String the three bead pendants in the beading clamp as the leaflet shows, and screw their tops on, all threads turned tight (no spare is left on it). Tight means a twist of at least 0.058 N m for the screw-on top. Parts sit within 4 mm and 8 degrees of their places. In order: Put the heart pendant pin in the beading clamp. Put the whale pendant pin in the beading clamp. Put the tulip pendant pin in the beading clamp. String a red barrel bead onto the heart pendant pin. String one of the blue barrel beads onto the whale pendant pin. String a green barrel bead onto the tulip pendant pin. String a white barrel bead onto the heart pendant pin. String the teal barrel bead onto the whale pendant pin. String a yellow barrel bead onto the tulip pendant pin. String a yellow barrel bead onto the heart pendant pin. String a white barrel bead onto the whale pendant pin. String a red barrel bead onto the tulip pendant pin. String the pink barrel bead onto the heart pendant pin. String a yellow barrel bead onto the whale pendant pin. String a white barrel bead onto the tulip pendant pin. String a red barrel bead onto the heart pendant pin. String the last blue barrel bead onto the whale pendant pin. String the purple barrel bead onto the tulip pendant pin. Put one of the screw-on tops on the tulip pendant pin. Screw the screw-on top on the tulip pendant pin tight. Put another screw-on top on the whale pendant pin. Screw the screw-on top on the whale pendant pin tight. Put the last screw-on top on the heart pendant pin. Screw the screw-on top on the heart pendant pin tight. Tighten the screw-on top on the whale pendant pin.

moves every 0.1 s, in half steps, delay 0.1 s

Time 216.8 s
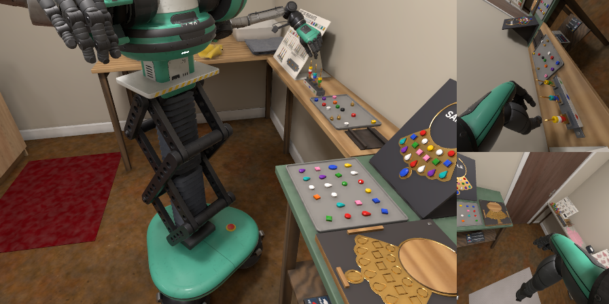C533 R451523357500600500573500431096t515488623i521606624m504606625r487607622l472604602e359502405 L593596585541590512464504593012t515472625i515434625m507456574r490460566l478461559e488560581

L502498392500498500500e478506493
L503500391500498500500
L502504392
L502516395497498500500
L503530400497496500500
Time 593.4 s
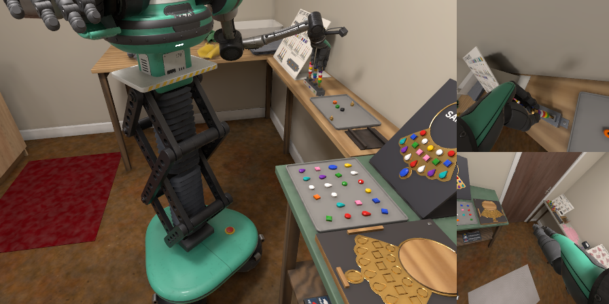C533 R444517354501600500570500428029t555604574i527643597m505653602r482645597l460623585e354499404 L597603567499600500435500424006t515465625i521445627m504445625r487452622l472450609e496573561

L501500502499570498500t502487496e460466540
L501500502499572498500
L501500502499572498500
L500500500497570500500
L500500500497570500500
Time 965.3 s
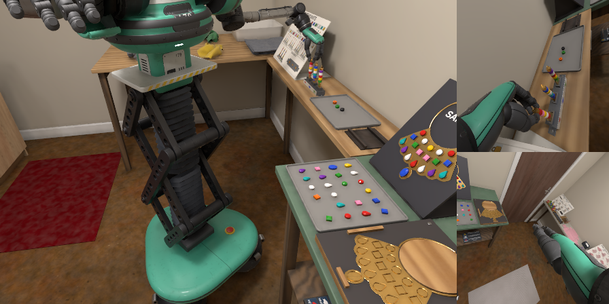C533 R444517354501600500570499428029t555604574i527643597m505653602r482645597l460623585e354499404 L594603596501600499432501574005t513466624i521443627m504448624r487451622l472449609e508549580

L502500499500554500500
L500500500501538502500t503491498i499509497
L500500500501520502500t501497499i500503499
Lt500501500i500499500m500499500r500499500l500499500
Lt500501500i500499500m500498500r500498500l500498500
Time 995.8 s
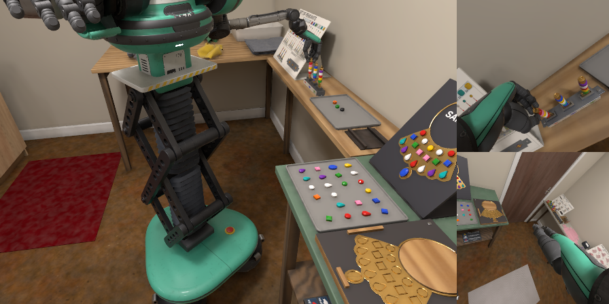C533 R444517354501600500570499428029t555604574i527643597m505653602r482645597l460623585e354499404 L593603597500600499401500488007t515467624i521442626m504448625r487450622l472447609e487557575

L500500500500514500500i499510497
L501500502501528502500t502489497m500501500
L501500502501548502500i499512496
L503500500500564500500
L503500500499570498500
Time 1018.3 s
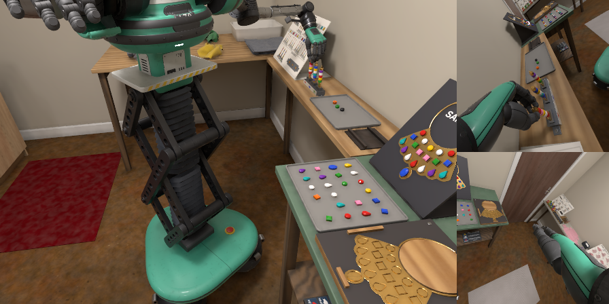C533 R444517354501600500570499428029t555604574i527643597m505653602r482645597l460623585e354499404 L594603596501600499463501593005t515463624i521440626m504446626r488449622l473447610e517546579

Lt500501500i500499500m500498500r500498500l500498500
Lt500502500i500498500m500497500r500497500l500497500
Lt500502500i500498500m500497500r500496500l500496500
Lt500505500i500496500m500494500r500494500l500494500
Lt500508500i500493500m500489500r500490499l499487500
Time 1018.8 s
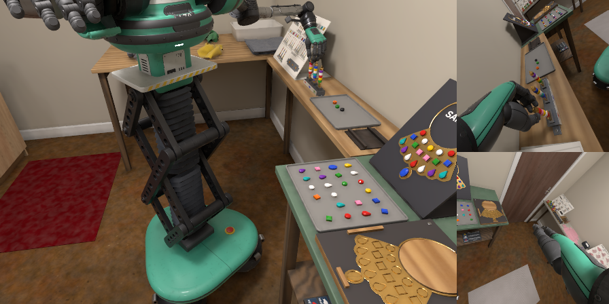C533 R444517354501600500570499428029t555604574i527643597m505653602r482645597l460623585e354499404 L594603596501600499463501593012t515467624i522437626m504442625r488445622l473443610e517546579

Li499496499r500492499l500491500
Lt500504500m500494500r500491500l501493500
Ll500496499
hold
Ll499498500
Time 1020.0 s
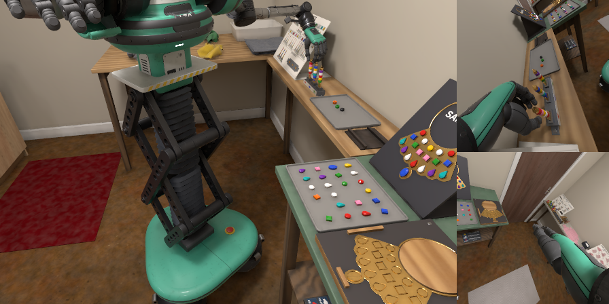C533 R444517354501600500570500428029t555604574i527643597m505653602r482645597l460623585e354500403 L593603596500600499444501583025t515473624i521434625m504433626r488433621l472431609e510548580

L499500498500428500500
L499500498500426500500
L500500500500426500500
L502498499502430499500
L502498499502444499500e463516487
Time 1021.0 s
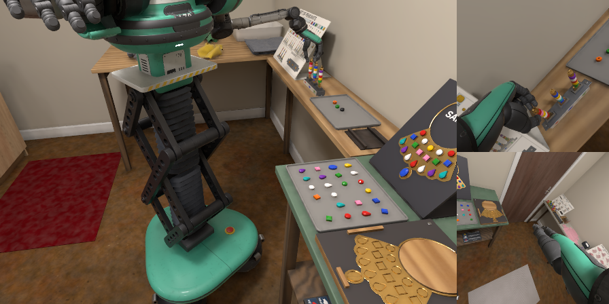C533 R444517354501600500570500428029t555604574i527643597m505653602r482645597l460623585e354499404 L593603596500600499401500512015t515468624i521438625m504439626r488438621l472437610e490557576

Lt500496500i500504500m500506500r500505500l500506500
Lt500496500i500504500m500506500r500505500l501506500
Lt500500499i500499500m500506500r500505500l501506500
Lt500499500i500501500m500501500r500505500l500503500
L500500500500502500500t501492498i500504499m500501499r500504500
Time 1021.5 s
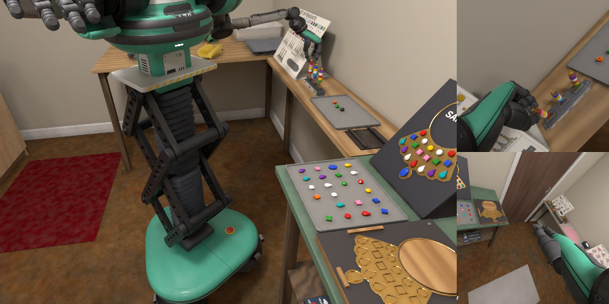C533 R444517354501600500570499428029t555604574i527643597m505653602r482645597l460623585e354499404 L593603596500600499401500511008t515466624i521440625m504447626r488446622l473446610e490557576

L500500500500508500500t501487496i500507498m500501498
L500500500499516498500m500502498
L500500500499528498500t501488496i499508497m500504498r500501500l500501500
L500498500500536500500t500490497i499510497
L501498502500540500500m500503499
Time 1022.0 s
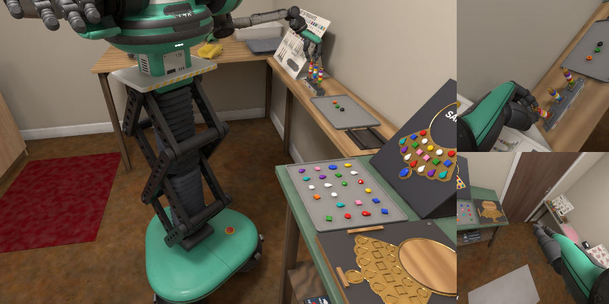C533 R444517354501600500570499428029t555604574i527643597m505653602r482645597l460623585e354499404 L593603596501600499405501530004t516463624i521440626m504448624r488448622l472447610e493556577

L501500502500542500500m500501500
L500500500500542500500
L500500500500542500500
L500498500500542500500
L500500500500542500500
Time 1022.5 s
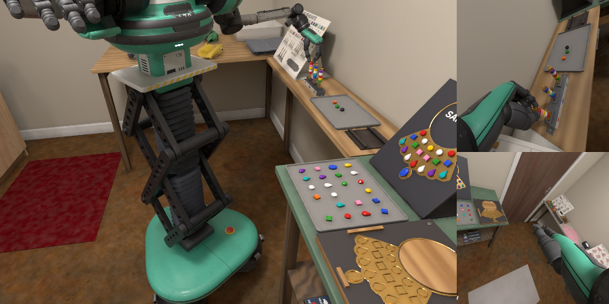C533 R444517354501600500570499428029t555604574i527643597m505653602r482645597l460623585e354499404 L593603596501600499424501565003t517462624i521439626m504449624r488449622l472447610e502553578

L500500500500540500500
L502498499500540500500
L502498499500542500500
L500500500500540500500t496491497i500511496m500498501
L500500500500532500500
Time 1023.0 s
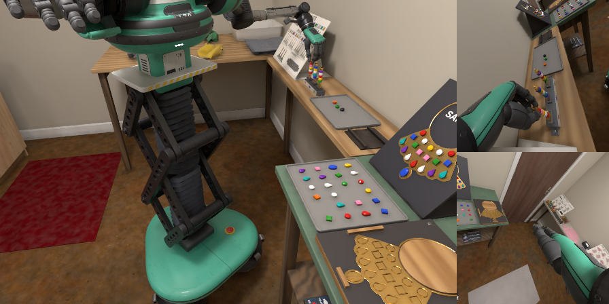C533 R444517354501600500570499428029t555604574i527643597m505653602r482645597l460623585e354499404 L593603596501600498454502589003t517462624i521439626m504449624r488449622l472447610e514548579

L500498500501522502500
L500498500501512502500
Lt498490497i498512496
Lt498488495i498513495m500499500
Lt499486495i498514495
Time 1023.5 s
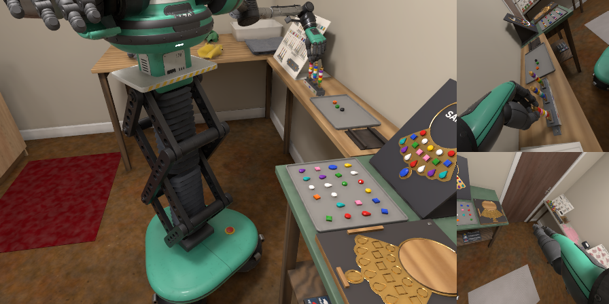C533 R444517354501600500570499428029t555604574i527643597m505653602r482645597l460623585e354499404 L593603596501600499463502593002t516461624i521439626m504449624r488449622l472447610e517547579

Lt498489496i499513496
Lt498493497i499512496m500498501
hold
Li499513495
hold
hold
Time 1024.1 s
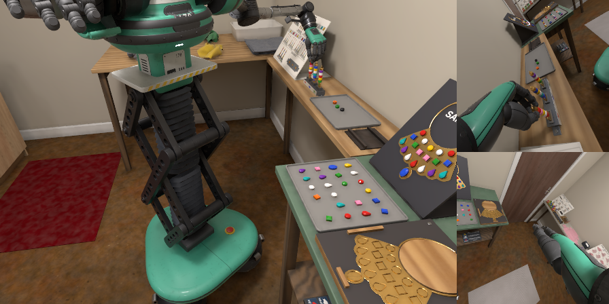C533 R444517354501600500570499428029t555604574i527643597m505653602r482645597l460623585e354499404 L593603596501600499463501593003t515462623i521439626m504449624r488449622l472447610e517547579

hold
L500500503t500493498i499509497
L498500504t500497499i500503499m500499500
L498500504t501500500i500499500
Lt500501500i500499500m500499500r500498500l500498500
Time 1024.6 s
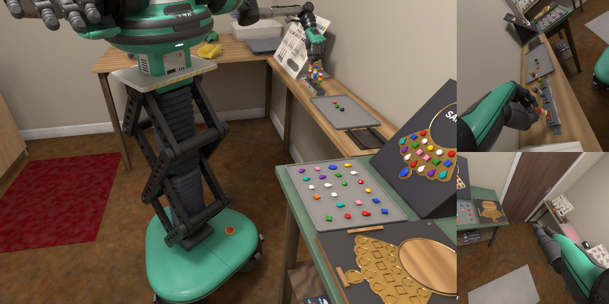C533 R444517354501600500570499428029t555604574i527643597m505653602r482645597l460623585e354499404 L593603597501600499463502593004t514462624i522439626m504449624r488449622l472447610e518546579

Lt500502500i500499500m500498500r500497500l500497500
Lt500503500i500499500m500497500r500496500l500496500
Lt500505500i500496499m500492500r500494500l500494500
Lt500508500i499493499m500487501r500490500l500491500
Ll499489500
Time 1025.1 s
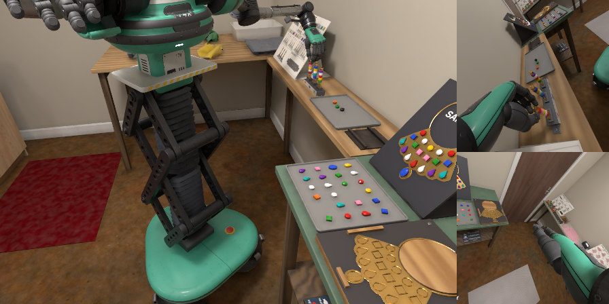C533 R444517354501600500570499428029t555604574i527643597m505653602r482645597l460623585e354499404 L593603597501600499463501593013t514467624i522435625m504443624r488443621l472441610e518546579

Lt501505501i499498500m500493501r500491500l500491500
Li500502501
Li500503500
Li500502500m500499500
hold
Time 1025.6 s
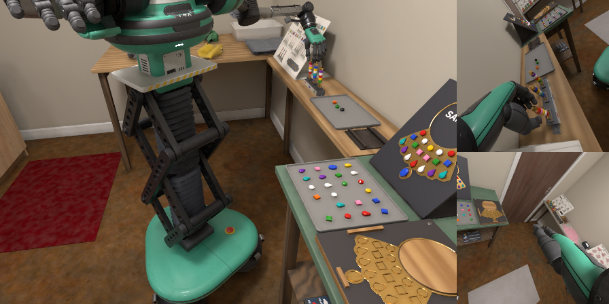C533 R444517354501600500570499428029t555604574i527643597m505653602r482645597l460623585e354499404 L593603597501600499463501593025t515473625i521433625m504434625r488433622l472431610e518546579

hold
L499498498502486499500
L499498498502470499500
L497498497500450500500
L499498498499434498500
L499500498499428498500e424528495
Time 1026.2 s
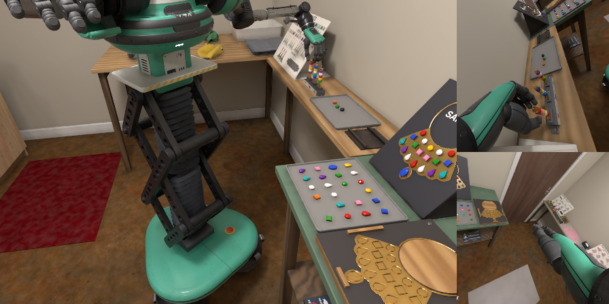C533 R444517354501600500570500428029t555604574i527643597m505653602r482645597l460623585e354499404 L593603596501600500439501579025t515473625i521433625m504433625r488433622l472431610e506552579

L500500497500426500500
L502500496500426500500
L502500499499430498500
L502498499499444498500
L502498499500462500500t500496500i500503500m500502500r500503500l500504500
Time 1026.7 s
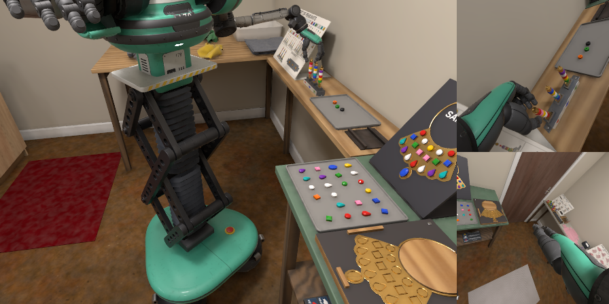C533 R444517354501600500570500428029t555604574i527643597m505653602r482645597l460623585e354499404 L593603596501600500403501524025t515473625i521433625m504433625r488433622l472431610e491557576

L502500499500480500500t500494500i500505500m500504500r500505500l500506500
Li500505500m500504500
L500500500t500495500i500505500m500504500r500505500l501506500
Lt500495500i500505500m500504500r500505500l501506500
Lt500495500i500505500m500504500r500505500l500506500
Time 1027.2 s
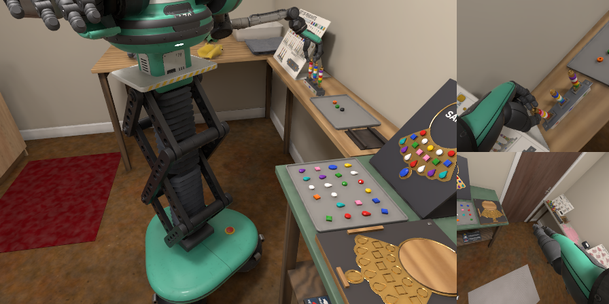C533 R444517354501600500570500428029t555604574i527643597m505653602r482645597l460623585e354499404 L593603596501600500401501511013t515466625i521439626m504438625r488439622l472438610e489557576

Lt500499500i500501500m500505501r500505500l500506500
Lm500505500r500505500l500506500
Lt500500499m500505500r500505500
Lm500506499r500505500
L500500500498508501500t500498499i500502499m500503500l500500499
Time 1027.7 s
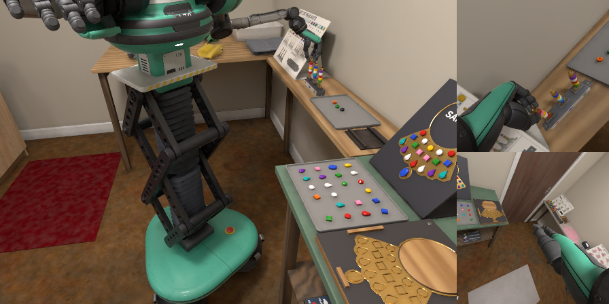C533 R444517354501600500570499428029t555604574i527643597m505653602r482645597l460623585e354499404 L593603596501600500401501511009t515466625i521440626m504445625r488446622l472447610e489557576

L500500500500516503500t501491498i500505498m500500499
L500500500501528502500t501485496i500508498m501500499
L500500500500536500500t501483494i499509497m501502498
L500500500499540498500t500488497i499508498
L500500500500542500500t500490497i499510497
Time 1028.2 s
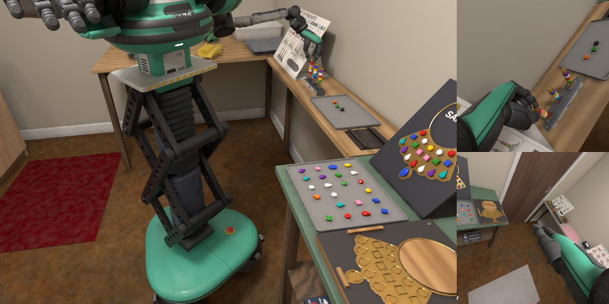C533 R444517354501600500570499428029t555604574i527643597m505653602r482645597l460623585e354499404 L593603596500600500406500534004t516462624i521440626m504446625r488449622l472447609e494555577

L500500500500542500500
L501500502500542500500t499490496
L501500502500542500500
L500500500500540500500t498490496i499511496m500501500
L500498500500540500500
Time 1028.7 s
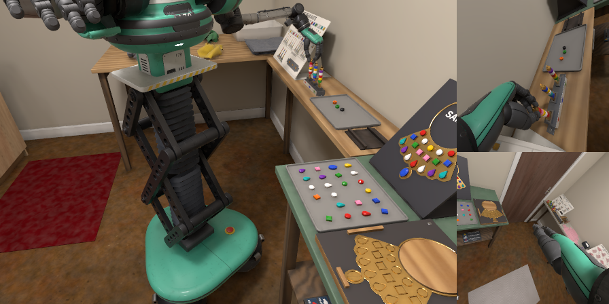C533 R444517354501600500570499428029t555604574i527643597m505653602r482645597l460623585e354499404 L593603596501600499426501568004t517462624i521439626m504448624r488449622l472447609e504552579

L500498500500542500500
L502498499500542500500t497490497m500499500
L502498499500540500500
L500500500501532502500
L500498500501522502500
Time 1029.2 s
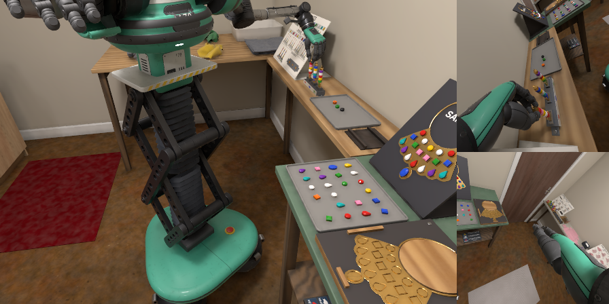C533 R444517354501600500570499428029t555604574i527643597m505653602r482645597l460623585e354499404 L593603596501600499456502590003t517462624i521439626m504449623r488449622l472447609e515547579

Li500512496m500498501
L500500500498504501500t498488495i500514495
Lt499490496i499512496
L500498500500500500500
Lt499491497
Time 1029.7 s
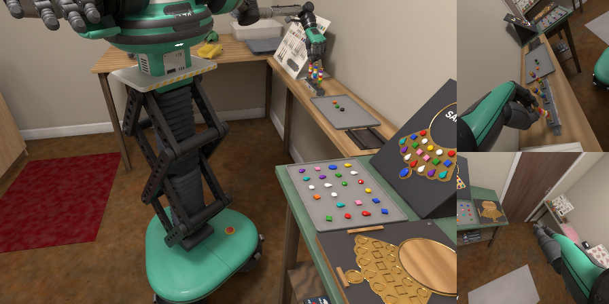C533 R444517354501600500570499428029t555604574i527643597m505653602r482645597l460623585e354499404 L593603596501600498463502593004t515462624i522440626m504447624r488449622l472447609e518546579

Lt500491497
hold
hold
hold
hold
L500500500
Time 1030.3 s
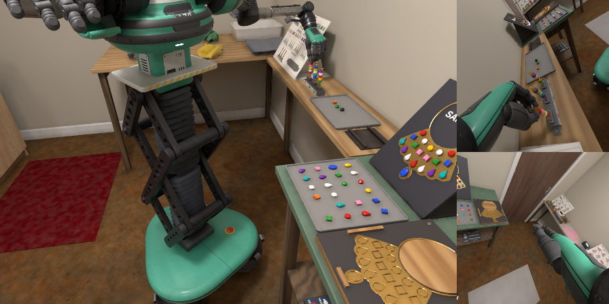C533 R444517354501600500570499428029t555604574i527643597m505653602r482645597l460623585e354499404 L593603596501600499463502593004t514462624i521440626m504447624r488449622l472447609e517546579

Lt501492498i499509497
L501500502t500497499i500504499
L500498503t500501500i500499500
L500498503i500499500m500498500r500498500l500498500
Lt500502500i500498500m500497500r500497500l500497500
Lt500502500i500498500m500497500r500496500l500497500
L500500500502500499500t500505500i500495500m500493501r500494500l500494500
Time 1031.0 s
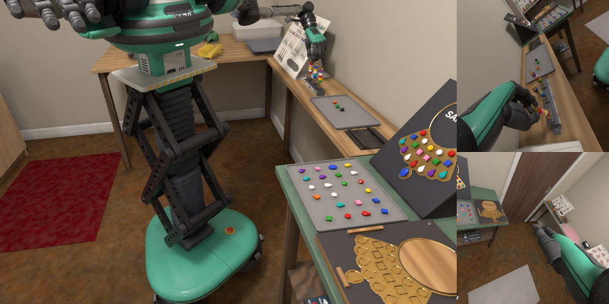C533 R444517354501600500570499428029t555604574i527643597m505653602r482645597l460623585e354499404 L594603597501600499463502593009t514465624i521437626m504445624r488447622l472445609e518546579

Lt500508500i500494499m500489501r500490500l500489500
Lt501507500i500497499
Lr500491500l500491500
hold
Li500501500m500499500
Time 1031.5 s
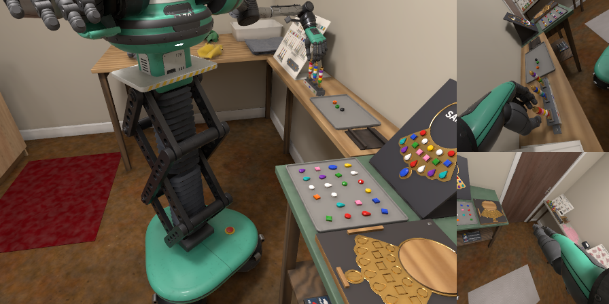C533 R444517354501600500570499428029t555604574i527643597m505653602r482645597l460623585e354499404 L594603597501600499463501593024t515472624i521432625m504434625r488435622l472432609e517546579

hold
hold
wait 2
L499500498498486501500
L499500498498470501500
L499500498500450500500e440520507
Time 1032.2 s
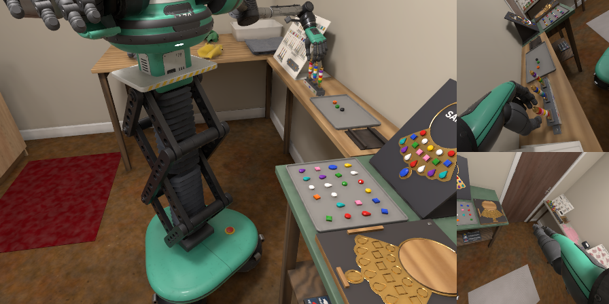C533 R444517354501600500570500428029t555604574i527643597m505653602r482645597l460623585e354499404 L593603597501600499456501590025t515473624i521433625m504433625r488433622l472430609e514548579

L499500498500434500500
L497498500500428500500
L499498498500428500500
L500500497500426500500
L500500497500428500500
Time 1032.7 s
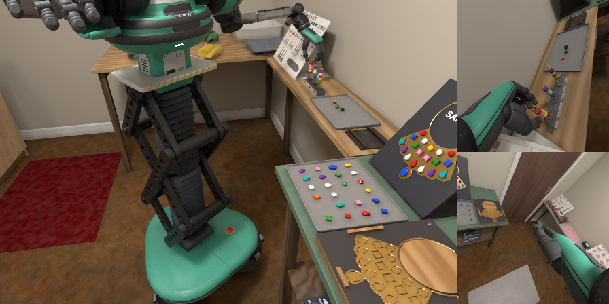C533 R444517354501600500570499428029t555604574i527643597m505653602r482645597l460623585e354499404 L593603596500600499412500548025t515473624i521433625m504433625r488433622l472430609e495554578

L502500499502444499500
L502500499500462500500t500498500i500502500m500502500r500503500l500503500
L500500500500480500500t500496500i500505500m500505500r500505500l500505500
L500500500500496500500r500505500
L500500500500500500500t500496500i500505500m500505500r500505500l500505500
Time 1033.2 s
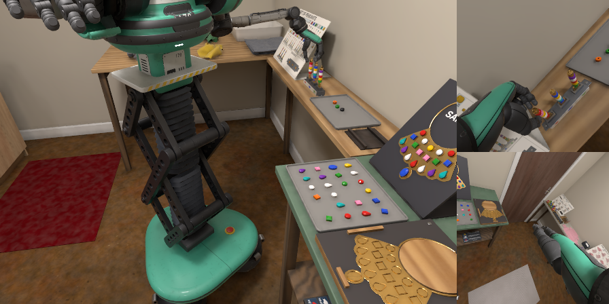C533 R444517354501600500570500428029t555604574i527643597m505653602r482645597l460623585e354499404 L593603596500600500401500511019t515470624i521436625m504436625r488436622l472434609e489556577

Lt500497500i500505500m500505500r500505500l500504500
Lt500497500i500505500m500505500r500505500l500504500
Lt500497500i500505500m500505500r500505500l500504500
Lt500499500i500502500m500505500r500505500l500504500
Lt500501500i499500500m500505500r500505500l500504500
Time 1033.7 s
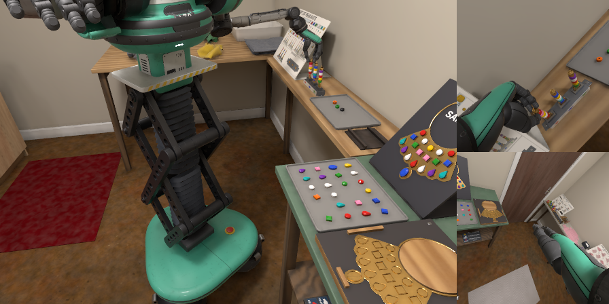C533 R444517354501600500570499428029t555604574i527643597m505653602r482645597l460623585e354499404 L593603596500600500401500511009t515467624i521442626m504444625r488444622l472440609e489556577

Lm500505500r500505500l500504500
L500500500500508500500t500493498i499505498m500500499r500504500l500506500
L500500500499516498500t501487496i500508497m500501498
L500500500499526498500t501487496i500508497
L500500500500536500500t501489497m500502499
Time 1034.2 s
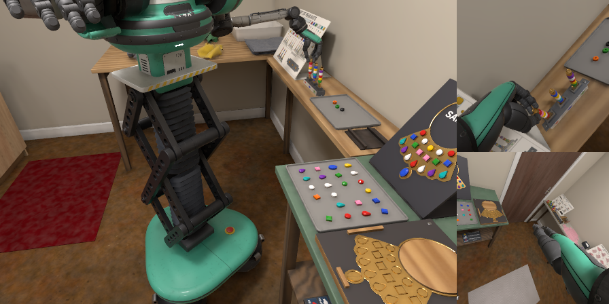C533 R444517354501600500570499428029t555604574i527643597m505653602r482645597l460623585e354499404 L593603596501600499402501519006t515466624i521442625m504447624r488450622l472448609e491555577

L503500500500542500500i499509497
L503500500500542500500
L500500500500542500500
L500498500500542500500
L500498500500540500500
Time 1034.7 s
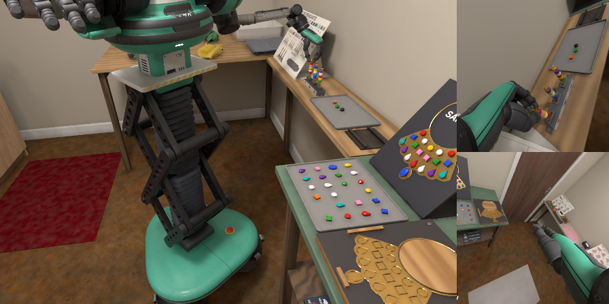C533 R444517354501600500570499428029t555604574i527643597m505653602r482645597l460623585e354499404 L593603596501600499417501555005t516465624i521442626m504448624r488450622l472448609e500553579

L500500500500540500500
L502500499500542500500t498491498i500510497
L502500499500542500500
L500500500500542500500
L500500500501540502500m500499500
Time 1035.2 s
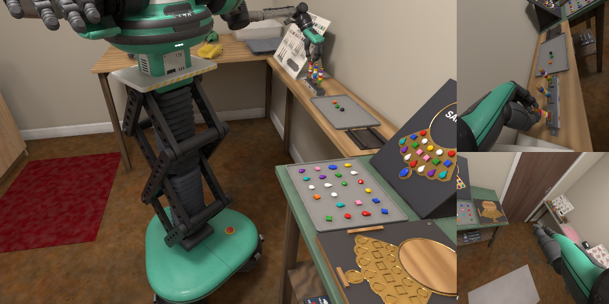C533 R444517354501600500570499428029t555604574i527643597m505653602r482645597l460623585e354499404 L594603596501600499444502583005t517465624i521442626m504448624r488450622l472448609e511549579

L502500499501532502500
L502500499500522500500
Lt497492496i499511496
hold
Lt497490496m500501500
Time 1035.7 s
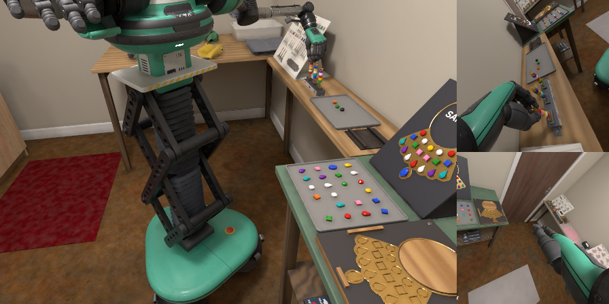C533 R444517354501600500570499428029t555604574i527643597m505653602r482645597l460623585e354499404 L594603596501600499463502593005t517465624i521442626m504447624r488450622l472448609e517546579

Lt497488496
Lt497487496i499512496m500502500
Lt497486495
Li499513495m501503499r500501500
Lt498486495
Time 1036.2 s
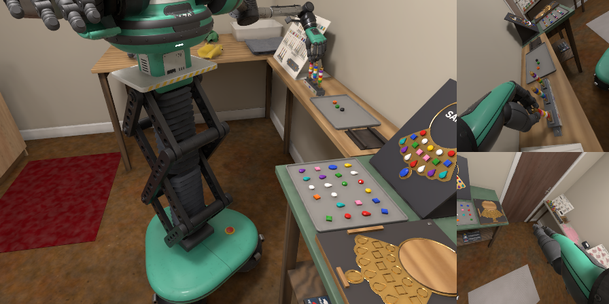C533 R444517354501600500570500428029t555604574i527643597m505653602r482645597l460623585e354499404 L594603596501600499462502593005t516464624i521443626m504447625r488450622l472448609e517546579

hold
Lt499487496i499512496
Lt499485495i499513495
L498500501500502500500t499488496i499510496m500502499
Lt500495499i499504499m500501500
L498498501501504502500t500501500i500499500m500499500
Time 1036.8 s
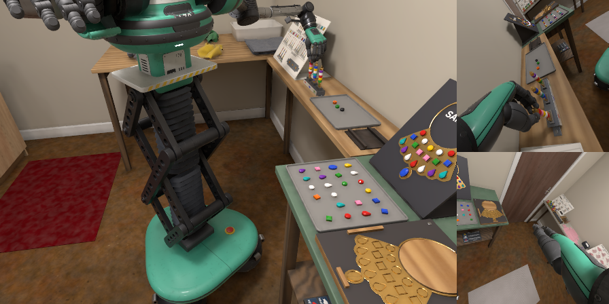C533 R444517354501600500570499428029t555604574i527643597m505653602r482645597l460623585e354499404 L594603596501600499463502593005t515465624i521442626m504447625r488451622l472448609e517546579

L498498501501502502500t500501500i500499500r500498500l500498500
Lt500502500i500499500m500498500r500497500l500497500
Lt500502500i500498500m500497500r500496500l500496500
Lt500505499i500494499m500493500r500494500l499494500
L500500500t500508500i500491499m500487500r500491500l500487500
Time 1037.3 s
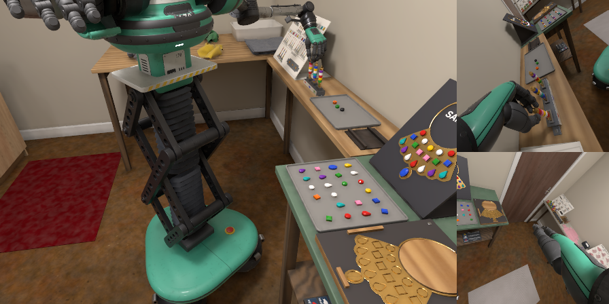C533 R444517354501600500570499428029t555604574i527643597m505653602r482645597l460623585e354499404 L593603596501600499464501593012t515468624i522439626m504444625r488447622l472444609e517546579

Lt500505500i500494499m500490500r500486500
L500500500l500491500
Ll501496500
hold
Li499500500
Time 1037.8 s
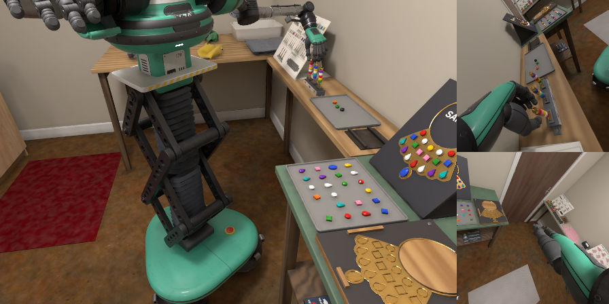C533 R444517354501600500570499428029t555604574i527643597m505653602r482645597l460623585e354499404 L593603596501600499464501593025t515473624i521433625m504434625r488433622l473431609e517546579

hold
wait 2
L500500500500484500500
L500500500500468500500
L500500500500450500500e439520503
L499498498500434500500
